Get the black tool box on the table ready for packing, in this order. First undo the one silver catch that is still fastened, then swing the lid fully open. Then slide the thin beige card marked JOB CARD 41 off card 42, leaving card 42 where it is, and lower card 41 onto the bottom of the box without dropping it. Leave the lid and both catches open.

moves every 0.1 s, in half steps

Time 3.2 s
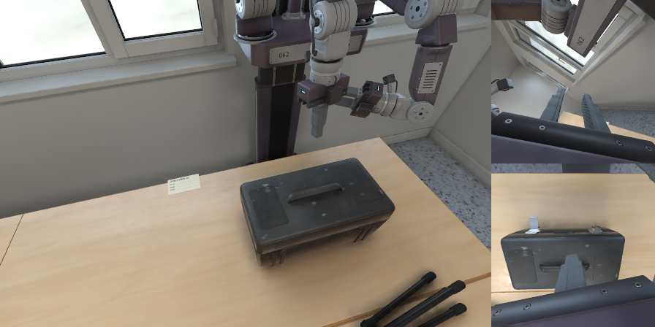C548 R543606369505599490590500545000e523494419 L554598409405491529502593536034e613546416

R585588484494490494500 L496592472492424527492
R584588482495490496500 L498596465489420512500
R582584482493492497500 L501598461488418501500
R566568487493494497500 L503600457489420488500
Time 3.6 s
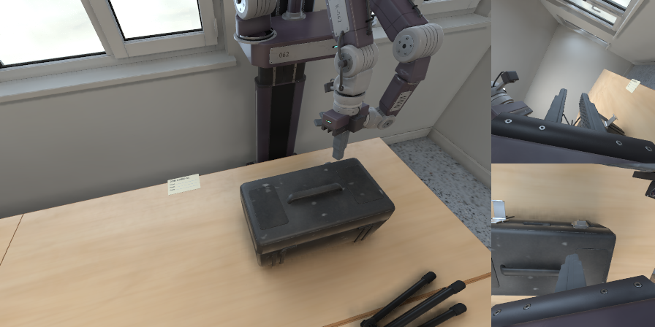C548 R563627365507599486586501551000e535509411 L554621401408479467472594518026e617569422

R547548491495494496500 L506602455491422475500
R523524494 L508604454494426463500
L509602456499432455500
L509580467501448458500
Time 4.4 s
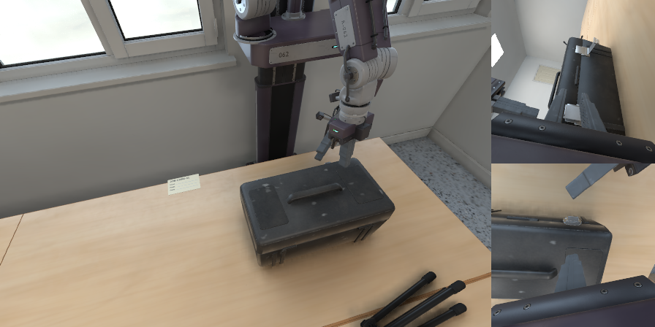C548 R567631364509598485585500553000e539516409 L557648389443505418503600504026e597585425

R501498502
hold
hold
L498496501
R498496504 L497494502
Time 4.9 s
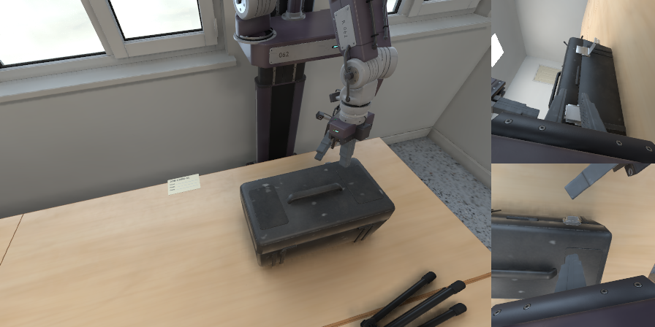C548 R567631364509598485585500553000e539516409 L557648389443505418503600504026e596584425

hold
L498498501
hold
hold
R501522502 L504496488500500500497
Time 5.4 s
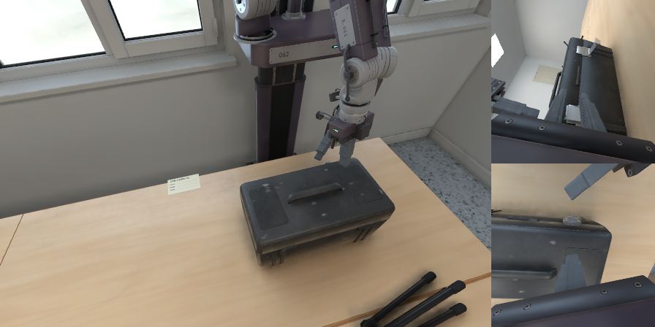C548 R567631364509598485585500553000e539515410 L557648389443505418503600504026e596584425

R502542503 L509494474500502500496
R503538501 L512494468
R501524502 L512494468
R499514503 L508496476
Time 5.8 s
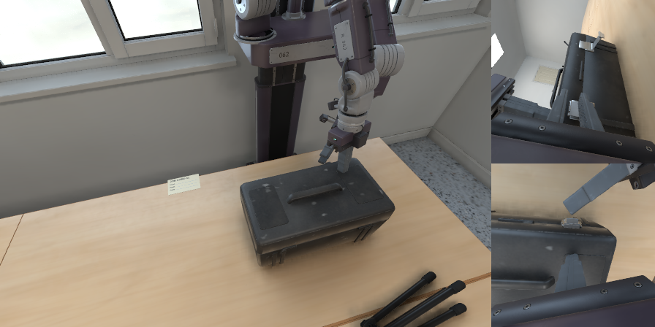C548 R568638364509598485585500553000e541521408 L559647384442505419503600504022e600582424

R498512504 L504496485
L504498488
R498512501 L503498486
hold
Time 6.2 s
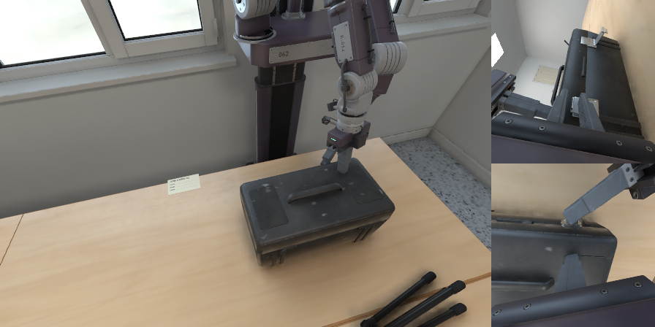C548 R568639364509598484585500553000e541522407 L560646380442504419503600503022e601581423

L501500497
hold
L502500499500500500478
hold
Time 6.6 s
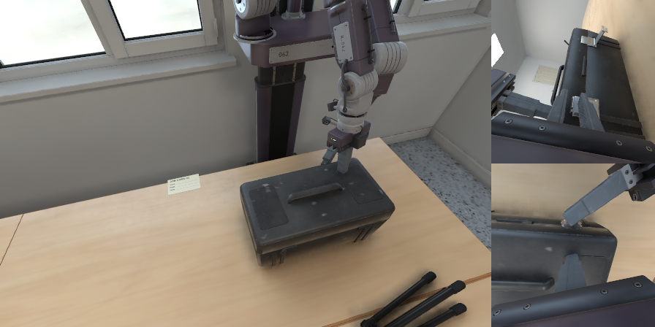C548 R568639364509598485585500553000e541522407 L560646379442505419503600504022e601581423

hold
hold
hold
hold
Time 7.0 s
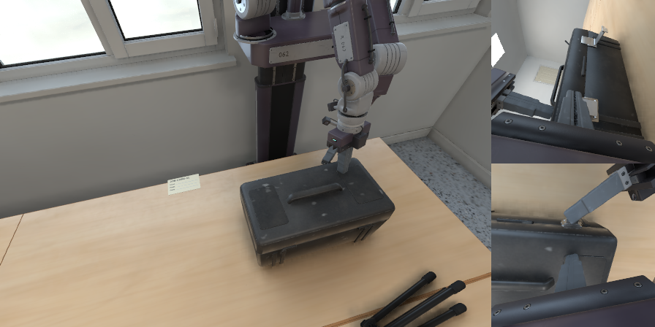C548 R568639364509598485585500553000e541522407 L560647380442504419502600503002e601582424

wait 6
L498498504
L496500508
L494502513
L492506517
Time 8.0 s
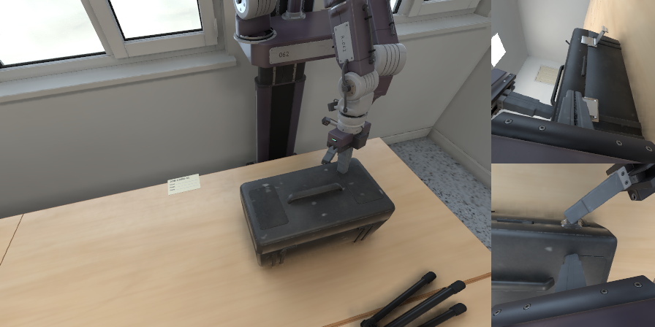C548 R568639364509599485585500553000e541522407 L560647380442503419502600503002e600582424

L493508522
L492510527
L489514531
L490516535507504496534
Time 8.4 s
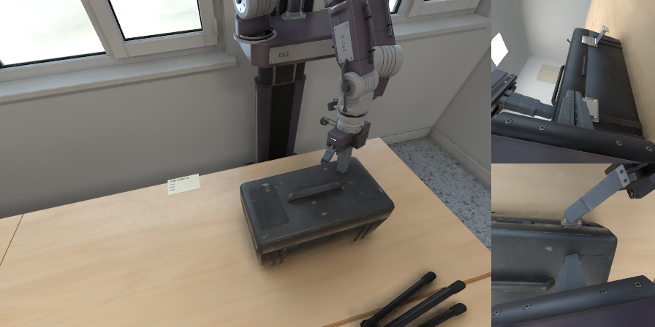C548 R568639365509599486585500553000e541521407 L560647380443502418501600501002e599584425

L491516533508504497500
hold
hold
R499512498 L501504494
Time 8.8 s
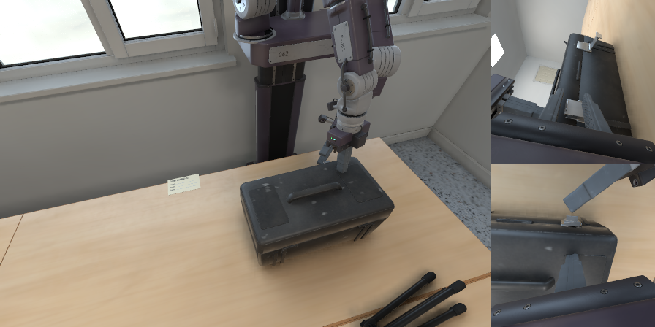C548 R568639365509598485585500553000e541522407 L559649385442504419503600503036e599584425

L504508485
L506512477502500499500
L503514483
L501516497503500498500
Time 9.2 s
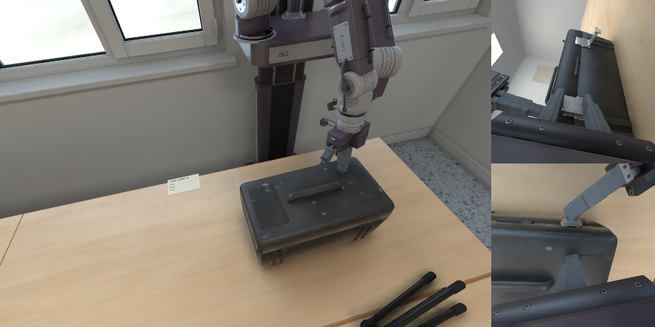C548 R568639365509598485585500553000e541522407 L560651382442505419503600504036e600585426

L498518511508500494500
L496522522515500490500
L494532528520500487500
R501510497 L497538524522500486500
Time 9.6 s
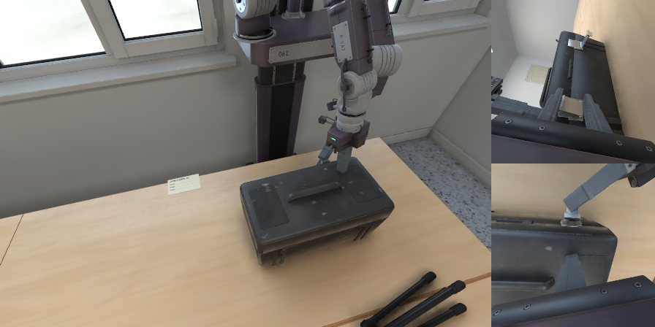C548 R568639365509598484585501553000e541522407 L559653387442513419508599510038e599583424

R501498497 L499542513523500487500
R499486498 L501542504519498489500
R498468497 L498534501512498492500
R489458502500502500518 L499524506
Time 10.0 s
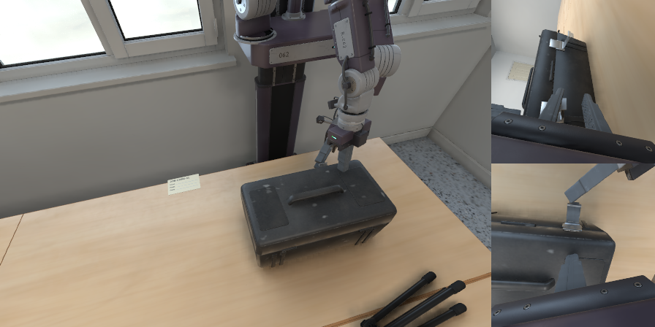C548 R568636364509598485585500553000e540519408 L559661389444526421515597521036e597583424

R472468512503506501500 L499516506
R454488518507512503536 L498508508
R444502520508516504500 L494500523
R438508519508516504518 L489490538
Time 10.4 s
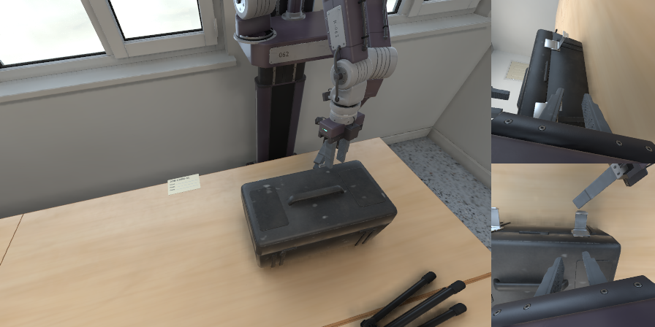C548 R559632367506599488589500546036e536514409 L558663391444527421516596522036e596585425

R438508519509516503500 L487470545
R438506519509516503518 L487452542502502499493
R438506522508516504500 L492446532506508498500
R440508521508516504518 L499442520509516499482
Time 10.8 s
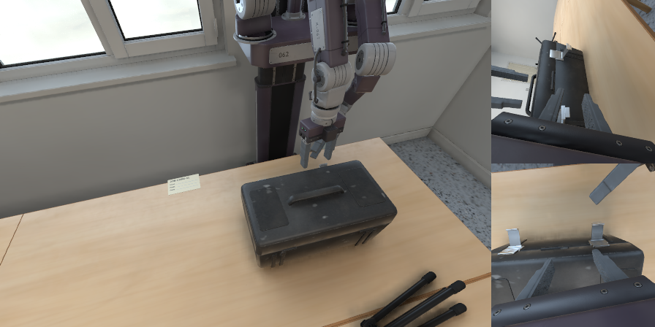C548 R546634371503600493594499535072e530512407 L556655399443530423518595524029e594579422

R441508520508516504500 L504428517512524499500
R445506518507516503500 L506412523513530501490
R464502512504510502500 L506404527514536503500
R486500507 L507402529516538502494
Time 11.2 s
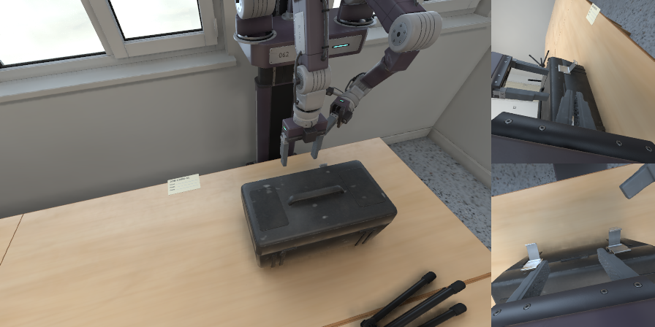C548 R535636374501600498597499525090e525512405 L557638403430537439523593529006e611557417

L508400531516540502500
L508404531514538503500
R501498502 L508426523510530501500
L507448517507520500500
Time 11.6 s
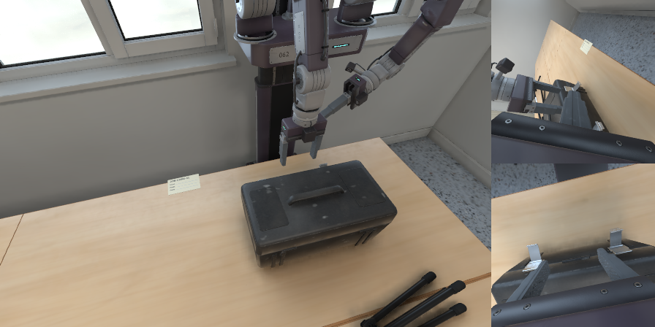C548 R535636374501600498597500525090e525512405 L559619409417541462530590532000e620529421

L502472511504510499500
hold
hold
hold
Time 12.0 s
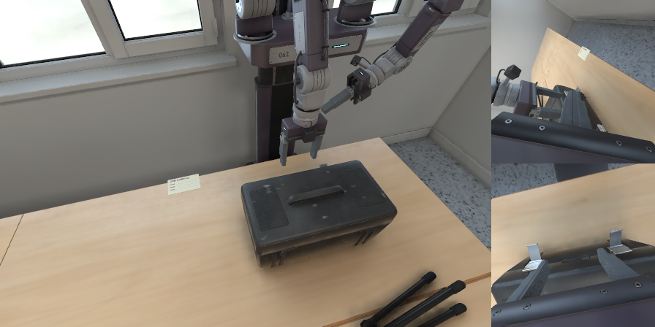C548 R535636374501600498597500525090e525512405 L559616410416542466532589533000e621524423

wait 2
L501500502
hold
L501500502
hold
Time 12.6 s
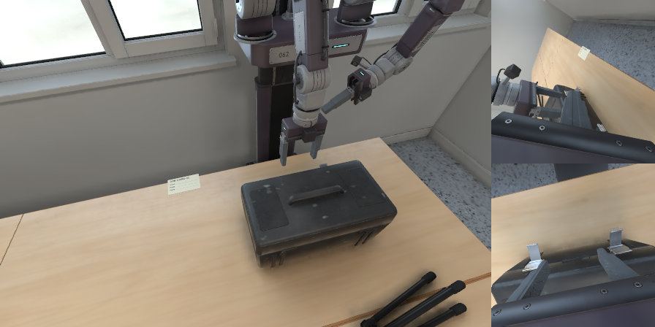C548 R535636374501600498597500525090e525512405 L560616410416542466532589533000e621525423

hold
R521526513500502500500
R541552526500504500500
R551564533500504500500
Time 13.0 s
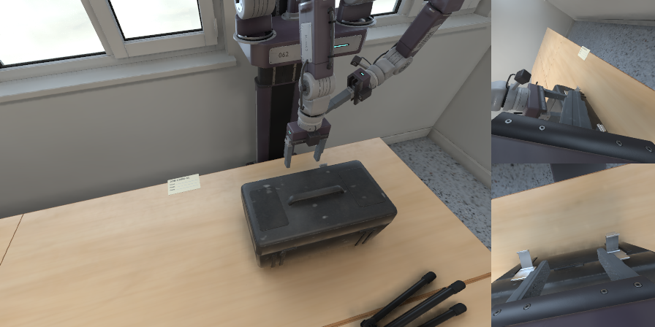C548 R541643377500600498597500523090e529516404 L559616410416542466532589533000e621525423

R552562531500504500500
R541556526
R527550518499502498500
R512544511
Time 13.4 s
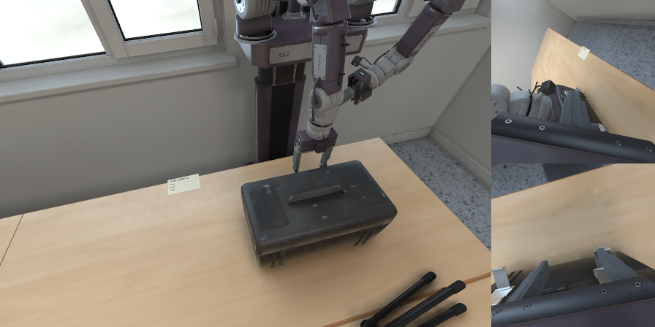C548 R549655382500600498598501522090e537526404 L560616410416542466532589533000e621525423

R503536508
R499522503
R497506502
R491488497
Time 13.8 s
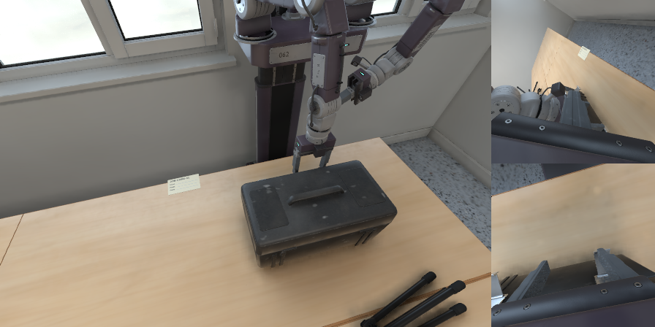C548 R549659382500600498598500522090e538531403 L560616410416542466532589533000e621525423

R481476493
R466474482
R451478470
R447482463
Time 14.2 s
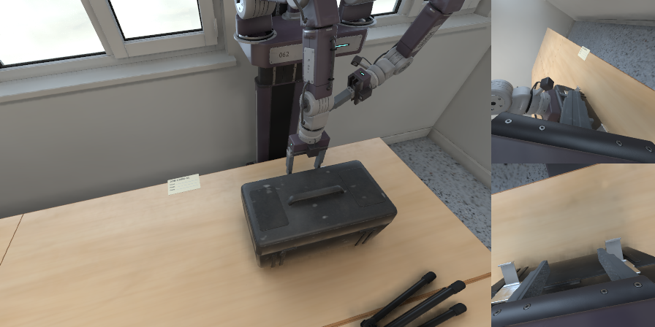C548 R542655378501600498598500522090e532527401 L560616410416542466532589533000e621525423

R452486464
R473490477
hold
R498498501
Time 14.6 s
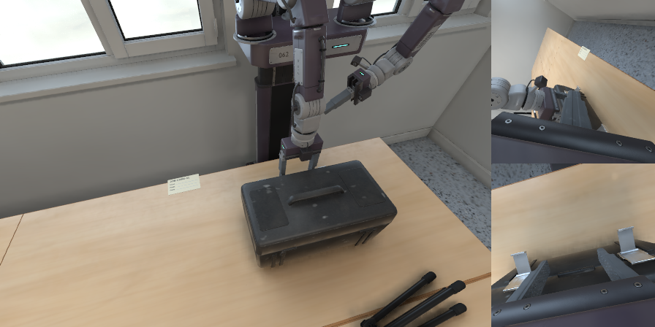C548 R536653373501600498598500522090e527526399 L560616410416542466532589533000e621525423

hold
R500498500500500500494
R503498493
R504498485500500500490
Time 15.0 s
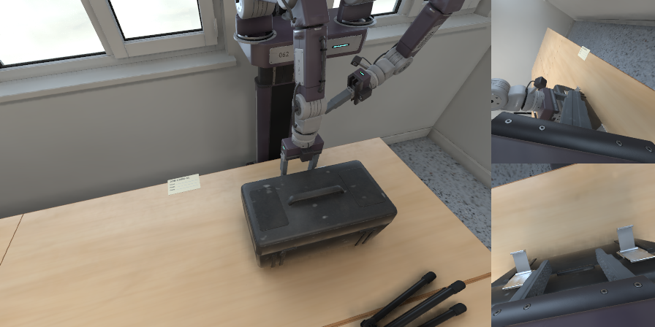C548 R536653372501600498598500522078e527527399 L560616410416542466532589533000e621525423

R504500488
R502500492
hold
hold
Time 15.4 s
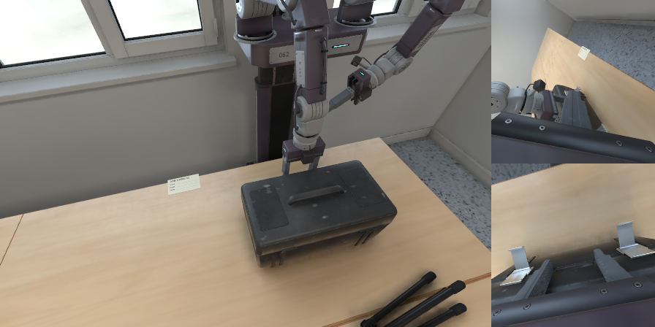C548 R537653370500600499598500522078e527528399 L560616410416542466532589533000e621525423

R500498500498500501486
hold
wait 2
R500498500498500501493
hold
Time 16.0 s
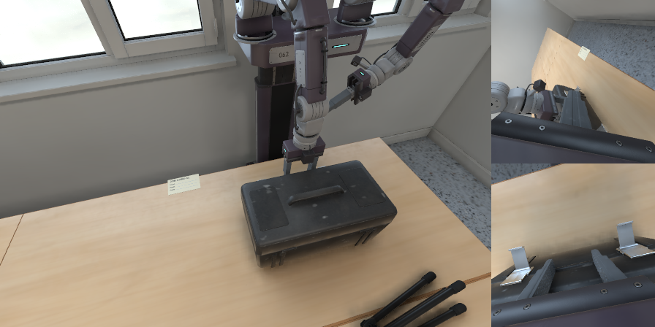C548 R537653370500600498598500522070e527528399 L560616410416542466532589533000e621525423

hold
hold
R500492500
R498482501
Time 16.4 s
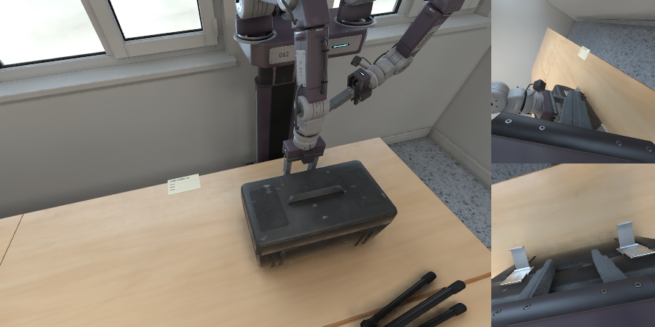C548 R537653370500600498598500522070e527527399 L560616410416542466532589533000e621525423

R500468500499500498500
R501456497
R502440492496500498500
R503426486
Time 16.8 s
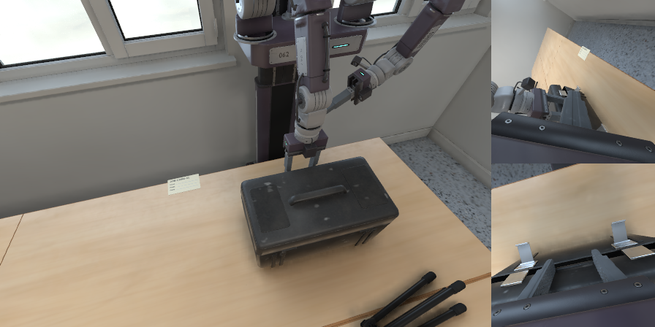C548 R537646370500600498598500522070e526520401 L560616410416542466532589533000e621525423

R506416477494500499500
R508412466494500499500
R511410455492500498500
R514412445492500498500
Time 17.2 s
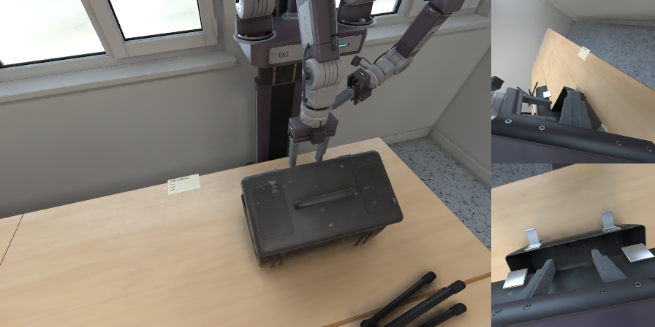C548 R538628364501600496598500522070e524510406 L560616410416542466532589533000e621525423

R514418435492500498500
R516424427490500499500
R518434418489500498500
R518442416488500496500
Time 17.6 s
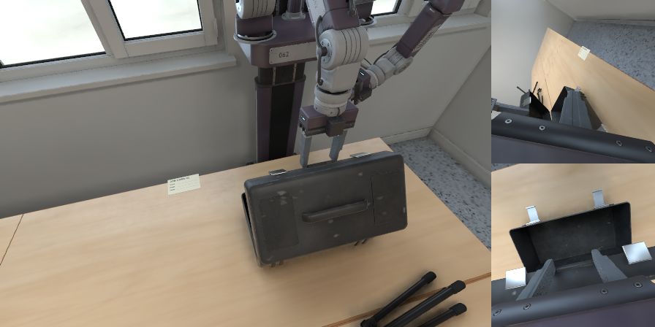C548 R542610348502600491598500522070e524509406 L560616410416542466532589533000e621525423

R519454413486500497500
R519464413486500497500
R519474417483500497500
R518482423482500495500
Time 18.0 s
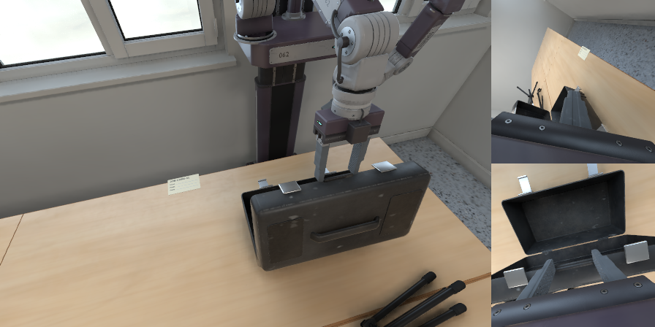C548 R545602331504599483598500522070e525519401 L560616410416542466532589533000e621525423

R515490432481500496500
R514494438478500496500
R511498445478500496500
R512498449478500496500
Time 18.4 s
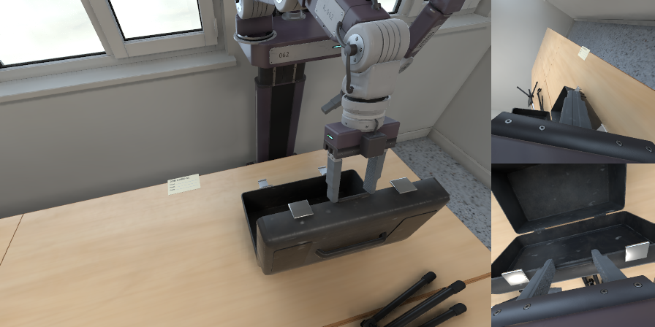C548 R549601317507595470598500522070e526528398 L560616410416542466532589533000e621525423

R509500456478500496500
R508500461479500494500
R506500469482500495500
R505500475485500496500
